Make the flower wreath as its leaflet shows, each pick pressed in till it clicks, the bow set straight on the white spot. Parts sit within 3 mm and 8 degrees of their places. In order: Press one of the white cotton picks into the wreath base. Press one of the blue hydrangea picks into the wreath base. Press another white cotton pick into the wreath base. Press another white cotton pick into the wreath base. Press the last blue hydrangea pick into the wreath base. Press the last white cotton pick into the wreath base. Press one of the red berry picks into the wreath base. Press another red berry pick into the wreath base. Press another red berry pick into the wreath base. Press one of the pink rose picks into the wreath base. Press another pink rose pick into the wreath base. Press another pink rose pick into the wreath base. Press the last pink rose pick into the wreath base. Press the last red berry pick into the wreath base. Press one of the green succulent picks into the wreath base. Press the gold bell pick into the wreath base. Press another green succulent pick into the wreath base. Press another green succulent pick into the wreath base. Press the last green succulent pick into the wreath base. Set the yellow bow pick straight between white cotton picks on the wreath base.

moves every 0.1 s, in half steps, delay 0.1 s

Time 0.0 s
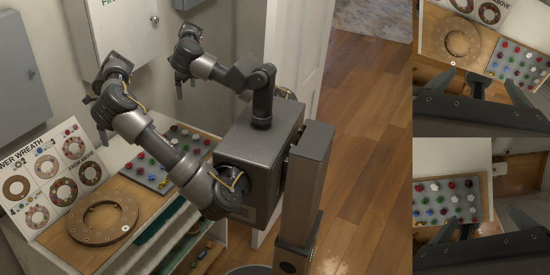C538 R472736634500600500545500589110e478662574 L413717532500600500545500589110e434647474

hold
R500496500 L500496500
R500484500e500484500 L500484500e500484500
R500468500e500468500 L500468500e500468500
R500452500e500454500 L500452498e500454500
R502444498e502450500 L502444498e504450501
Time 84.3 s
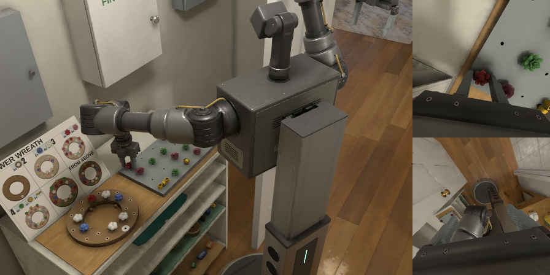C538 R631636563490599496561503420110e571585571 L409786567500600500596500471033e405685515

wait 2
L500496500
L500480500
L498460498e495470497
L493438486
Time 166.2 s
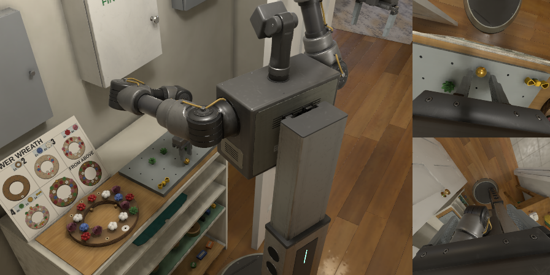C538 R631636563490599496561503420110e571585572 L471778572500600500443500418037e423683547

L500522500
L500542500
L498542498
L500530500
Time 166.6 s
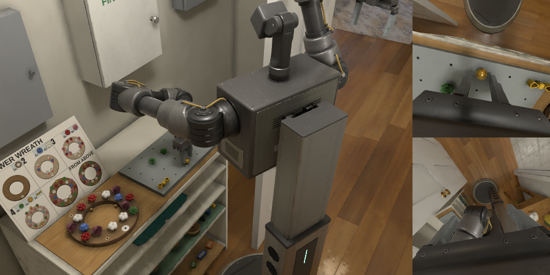C538 R631637563490599496560503420110e571585572 L471782572500600500443500418037e423686547

L500514500
hold
hold
L500500500500500500463
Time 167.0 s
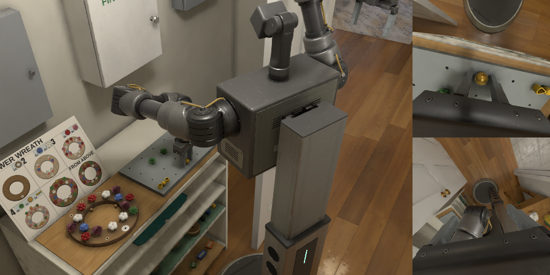C538 R631637563490599496561503420110e571585572 L471786572500600500443500418037e424689547

hold
hold
hold
hold
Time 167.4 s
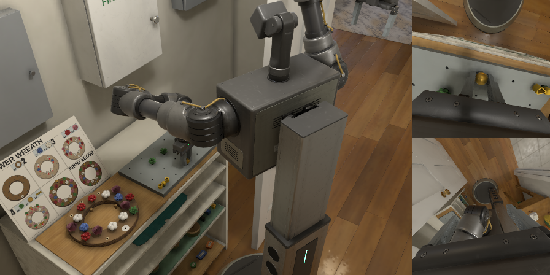C538 R631637563490599496561503420110e571585572 L471786572500600500443500418025e424689547

hold
L500490500
L500472500
L493448496e488452498
L482430490
L458426477
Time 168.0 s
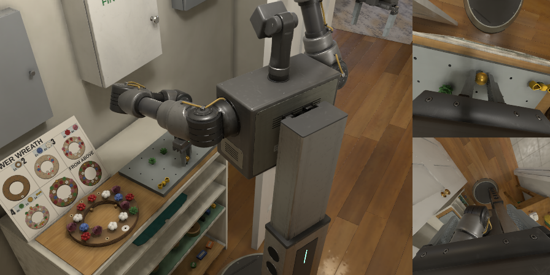C538 R631637564490599496560503420110e571585571 L471781572500600500443500418025e423685547

L430438463
L408458452
L397476448
L393490447
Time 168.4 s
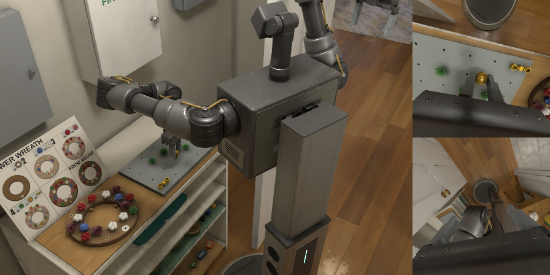C538 R632637564490599496561503420110e571585571 L458769566500600500443500418025e413674535

L393498445e452488388
Re500500502 L395500445e460488389
L397498446
L395498445
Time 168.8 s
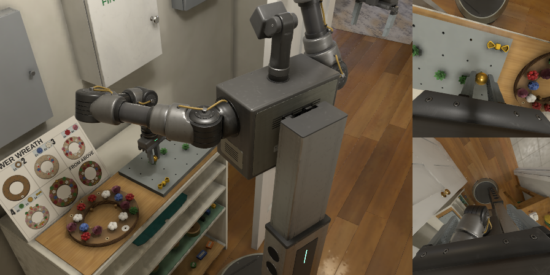C538 R631636563490599496561503420110e571585570 L437768555500600500443500418025e403672512

L393500447
L393500447
L393500447
L395500445e497494426
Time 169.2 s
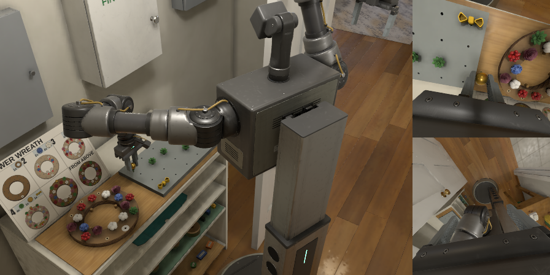C538 R631636563490599496560503420110e571585571 L416767544500600500443500418025e399671492

L395500445e501494437
L395500445e503496447
L395502447
L393508447
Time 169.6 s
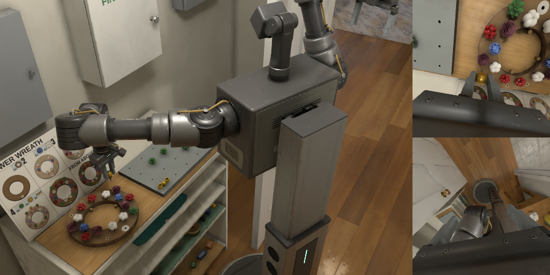C538 R631637563490599496560503420110e571585570 L395767533500600500443500418025e399671479

L397518448
L411530455
L430542465
L456544478
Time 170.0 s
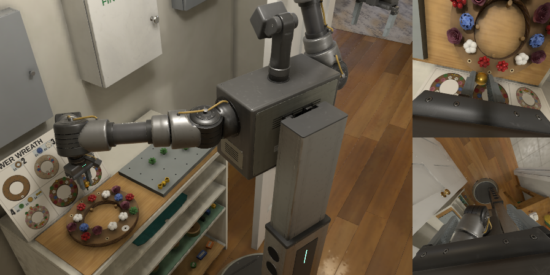C538 R631636563490599496561503420110e571585570 L375771522501600500443500418025e400673475

L480538490
L496524499
L502512500
hold
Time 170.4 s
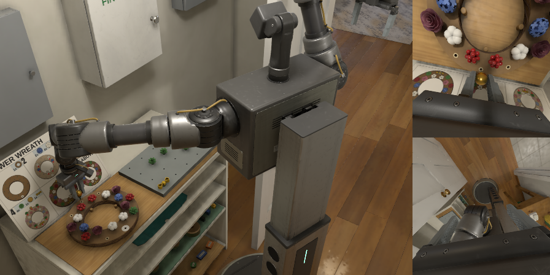C538 R631636563490599496561503420110e571585570 L369778519500600500443500418025e399677477

hold
hold
hold
L500504500
L500508500
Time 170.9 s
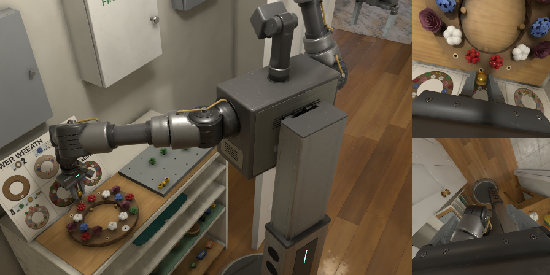C538 R631636563490599496561503420110e571585570 L369779519500600500443500418025e399677477

L500512500
L500512502
L500512502
L500512502
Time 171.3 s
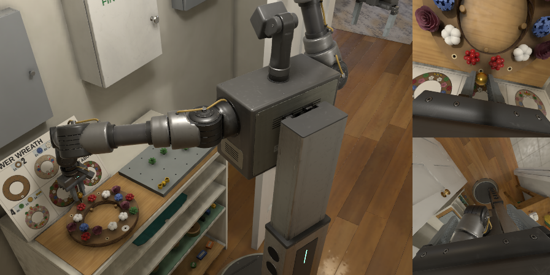C538 R631636563490599496561503420110e571585570 L369781519500600500443500418025e399678478

L502512500
L502512500
L500512500
L500512500
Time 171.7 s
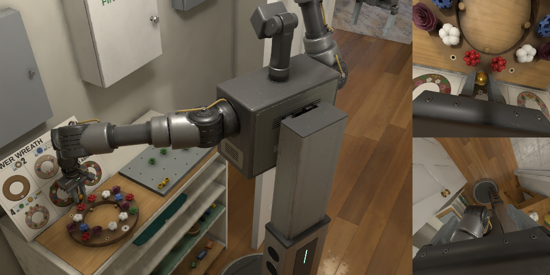C538 R631636563490599496561503420110e571585570 L369783520500600500443500418025e399679479

L500512500
L500512500
L500510500
L500506500
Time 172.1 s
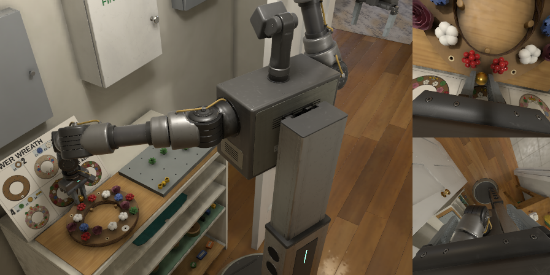C538 R631636563490599496561503420110e571585570 L369786520500600500443500418025e399680480

hold
hold
L498502500
hold
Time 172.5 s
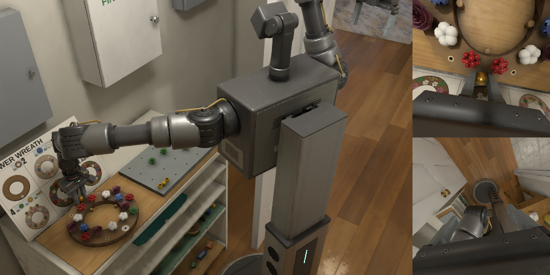C538 R631637563490599496560503420110e571585570 L369786520500600500443500418025e399681480

hold
hold
L500500500
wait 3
L500500500500500500514
L500500500500500500509
hold
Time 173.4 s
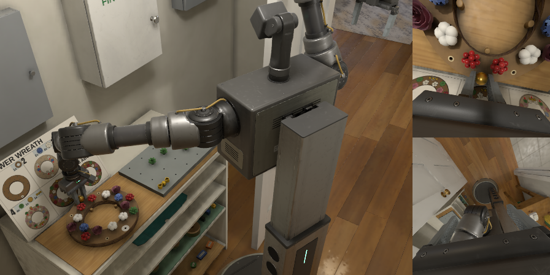C538 R631636563490599496561503420110e571585570 L369786520500600500443500418025e399681480

hold
hold
L500488500
L502472500
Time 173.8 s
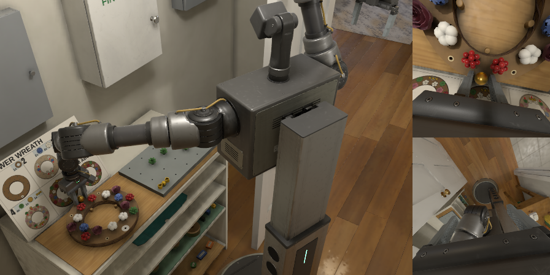C538 R631636563490599496561503420110e571585570 L369786520500600500443500418034e399681480

L510452510500496500500
L526440522500490500500
L551444541500484500500
L573460560500480500509
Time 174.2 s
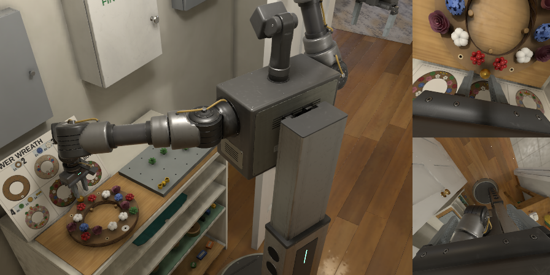C538 R631636563490599496561503420110e571585570 L372776522500600500446500416034e399677477

L587480573498478500500
L590492578498476498500
L592498579500476498500e498498559
L592500577500476498500
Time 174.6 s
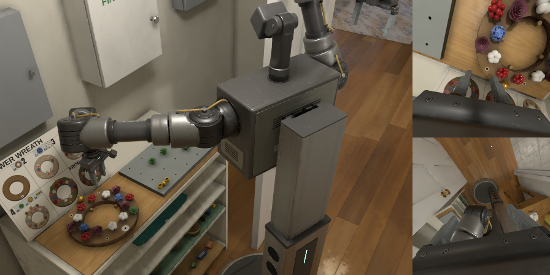C538 R631636563490599496560503420110e571585570 L389772537500600500460500408043e399675482

L591500574500476500500
L593500575500476500500
L592500577500476500500
L592500579500476498500
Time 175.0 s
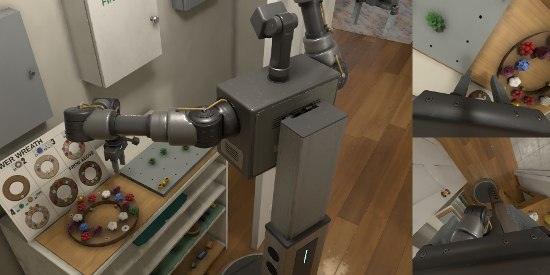C538 R631636563490599496561503420110e571585570 L407772552499600500476500403043e400676496

L590504578500474498500e521508592
L590508576500476500500e527508596
L582514566500476500500
L568520555500476500500
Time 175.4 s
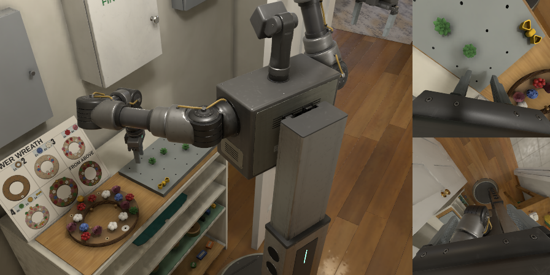C538 R631636564490599496560503420110e571585571 L425773567500600500493500400043e404678514

L546522536500478500500
L526524522500484500500
L511518508500490500500
hold
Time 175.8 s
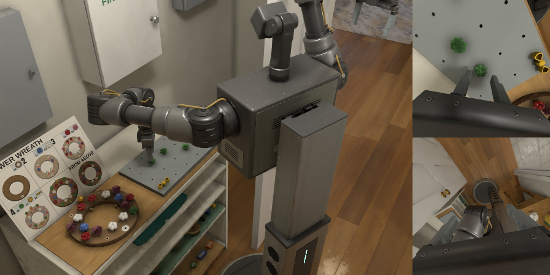C538 R631637563490599496561503420110e571585570 L433778574500600499506499400043e408682526

hold
hold
L500522500
L500542500
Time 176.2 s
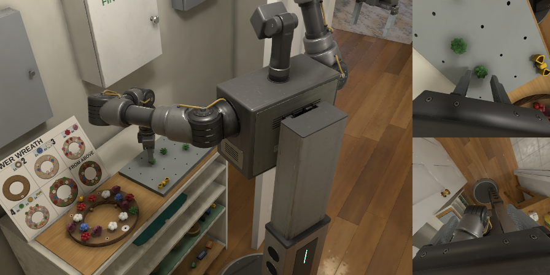C538 R631636563490599496561503420110e571585570 L434778574500600500507500400043e409683526

L498546498
L498530500
hold
L502504500
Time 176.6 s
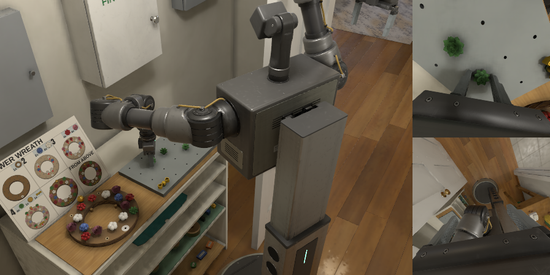C538 R631636563490599496561503420110e571585570 L433786574500600499507499400043e410688527

hold
L502500500500500500460
L500500500500500500460
L500500500500500500460
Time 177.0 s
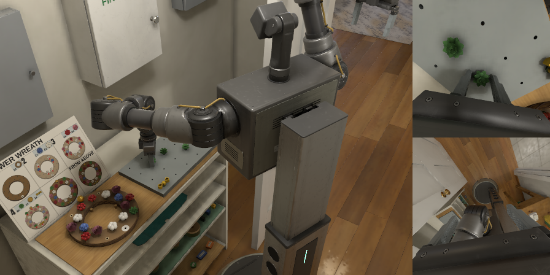C538 R631637563490599496561503420110e571585570 L434786574500600499507499400038e410689527

L500500500500500500466
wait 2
L500490500
L500472500
L495448495
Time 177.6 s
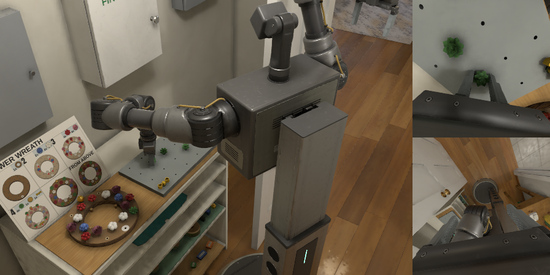C538 R631637563490599496561503420110e571585570 L434786574500600499507499400033e410688527

L485430485
L468428467e475446454
L446436446e468450428
L429456428e466462409
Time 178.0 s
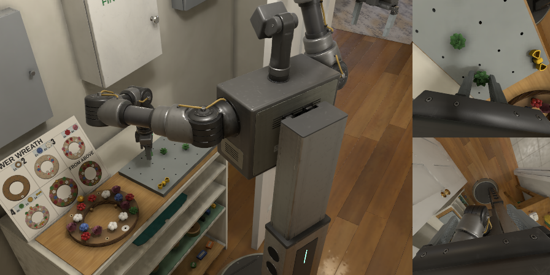C538 R631637564490599496561503420110e571585570 L431774571500600500507500400033e407680522

Re500500498 L421476418
L418488415500500500500
L418496415
L419498418
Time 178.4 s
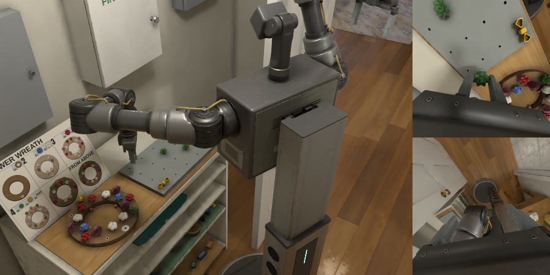C538 R631636563490599496561503420110e571585570 L416768556500600500507500400033e401675503

L419500418
L420500416
L418500415
L418500415
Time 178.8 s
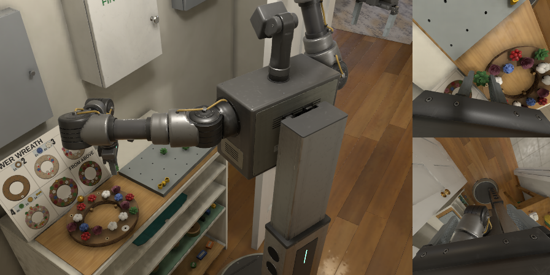C538 R631637563490599496560503420110e571585570 L400767539500600500507500400033e399675484

L419500418e506492434
L419500418
L419500418
L420508416
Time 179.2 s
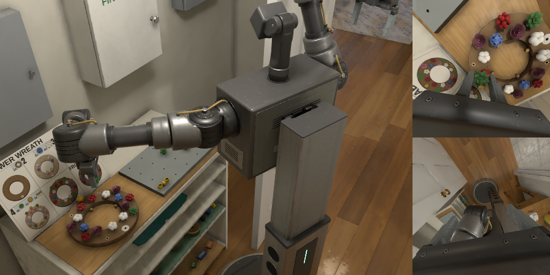C538 R631636563490599496561503420110e571585570 L383767523500600500507500400033e400674470

L420520416
L429532428
L446542446
L466544466
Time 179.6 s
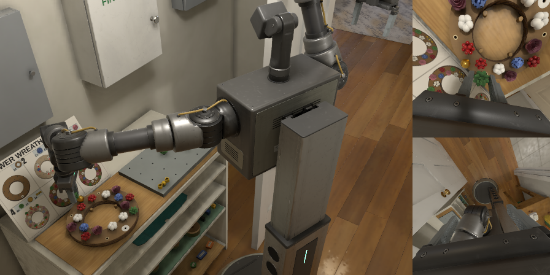C538 R631636563490599496561503420110e571585570 L368771506500600500507500400033e402676463

L487538485
L496524497
hold
hold
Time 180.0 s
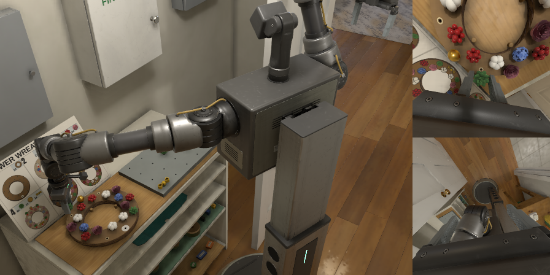C538 R631636563490599496561503420110e571585570 L363779502500600500507500400033e401679465

hold
L500502500
L502506500
L502510500
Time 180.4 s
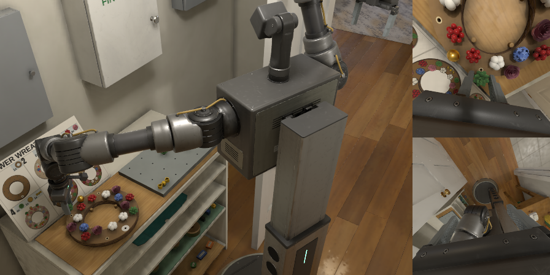C538 R631636563490599496561503420110e571585570 L363779502500600500507500400033e401679465

L502512500
L500512500
L500512500
L500512500
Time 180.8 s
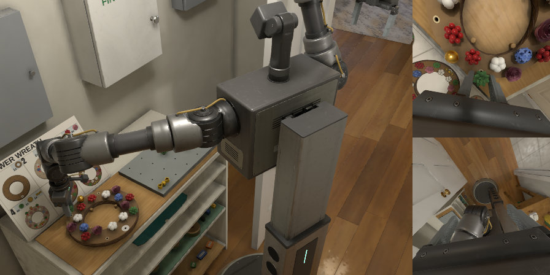C538 R631636563490599496561503420110e571585570 L364781502500600500507500400033e401680465

L502512500
L502512500
L500512500
L500512500
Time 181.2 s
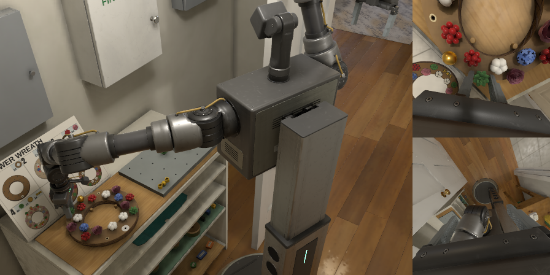C538 R631636563490599496561503420110e571585570 L364784502500600500507500400033e401681466

L500512500
L500510500
L500506500
hold
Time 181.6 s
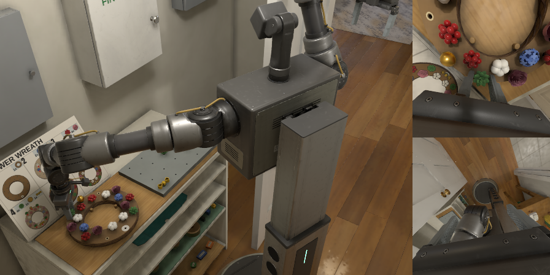C538 R631636563490599496561503420110e571585570 L364786502500600500507500400033e401682467

hold
L498500500
hold
hold
hold
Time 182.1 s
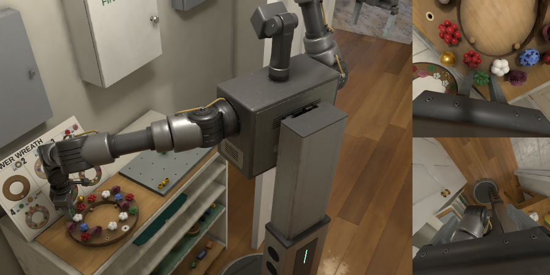C538 R631637563490599496560503420110e571585570 L363786502500600500507500400033e401682467

hold
L500500500
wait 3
L500500500500500500514
L500500500500500500510
hold
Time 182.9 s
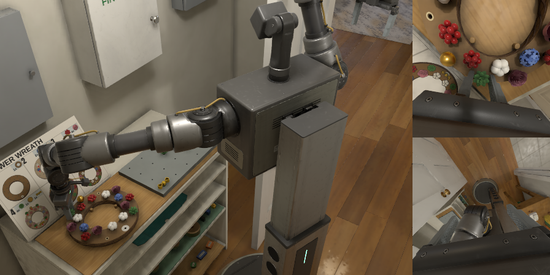C538 R631636563490599496561503420110e571585570 L363786502500600500507500400033e401682467

hold
L500496500
L502480500
L505462503500498500500
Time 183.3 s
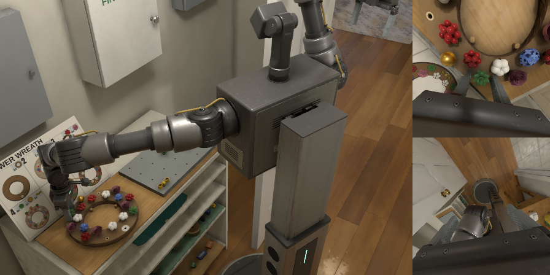C538 R631636563490599496561503420110e571585570 L363785502500600500507500400043e401682467

L517444516500490500500
L536440532500480500500
L558452553500470500500
L575470569500464500500
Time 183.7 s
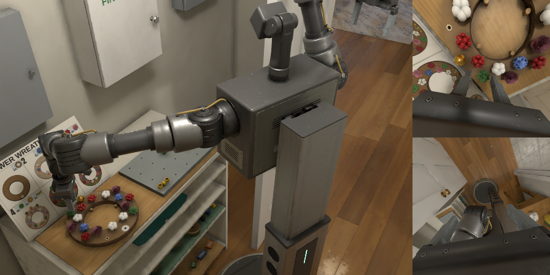C538 R631636563490599496561503420110e571585570 L368775506499600500517500401043e402678464

L586486577500460498500
L587494580500460498500
L587500580500460498500e489500553
L587500580500460500500
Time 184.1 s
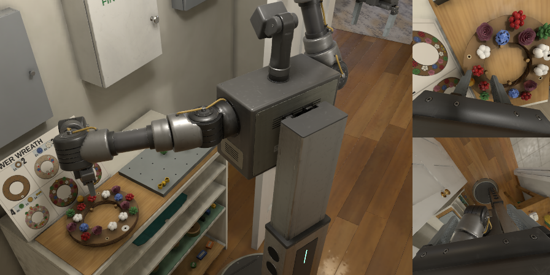C538 R631636563490599496560503420110e571585570 L385772521500600500542500409043e401678467

L588500578500458500500
L588500578500458498500
L588500578500460498500
L587500580500460498500
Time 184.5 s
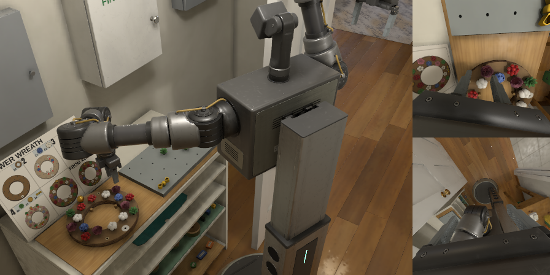C538 R631636563490599496561503420110e571585570 L402772537500600500566500425043e399679480

L588500578500460500500e505502595
L590500578500460500500e510492606
L587498580500460500500e516492608
L587498580500458498500e524490611
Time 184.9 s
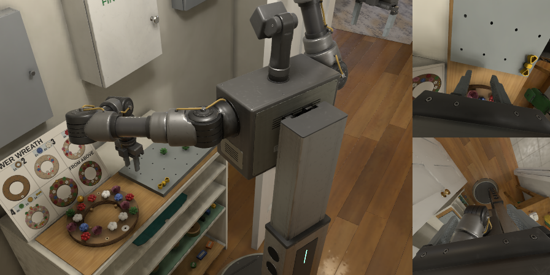C538 R631636563490599496561503420110e571585570 L420772553499600500584501445043e400680498

L586500577500458498500e529490606
L588500578500460500500e537498606
Re500500500 L588500578500460500500e543502605
L588500578500460500500e552492605
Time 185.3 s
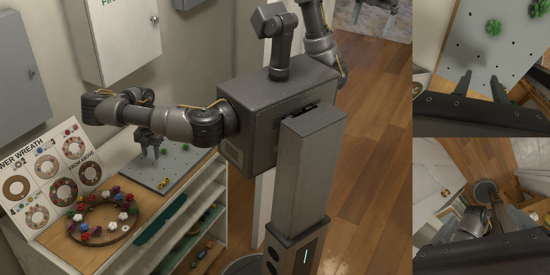C538 R631636563490599496561503420110e571585570 L437772568500600500596500471043e406678520

L587500580500460500500e557492600
L588500578500460500500e562504595
L588506578500460498500e565516587
L583512573500460500500
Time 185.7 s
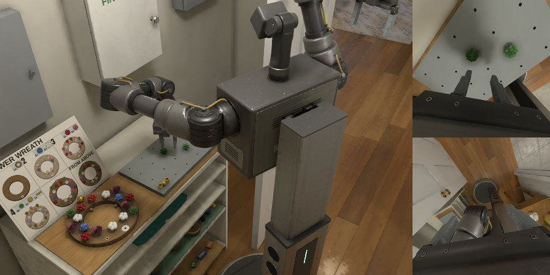C538 R631637564490599496560503420110e571585571 L454772584500600500600500499043e417678541

L570518564502460500500
L555522548502462500500
L535524530500468500500
L517520516500476500500
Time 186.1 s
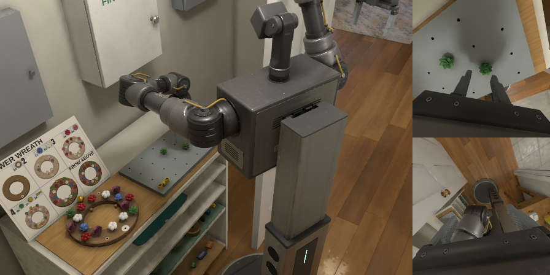C538 R631637564490599496561503420110e571585570 L468776596500600500597500525043e429683554

hold
hold
hold
L500500500
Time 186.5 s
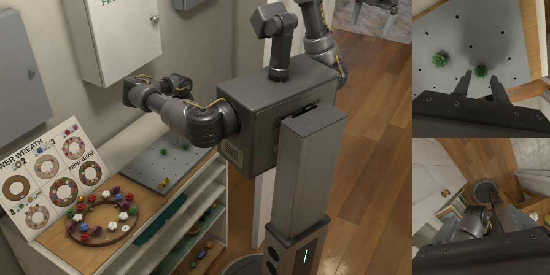C538 R631636563490599496561503420110e571585570 L469778597500600499594500533043e432686556

hold
L500516500
L500538500
L500546498
L500534500
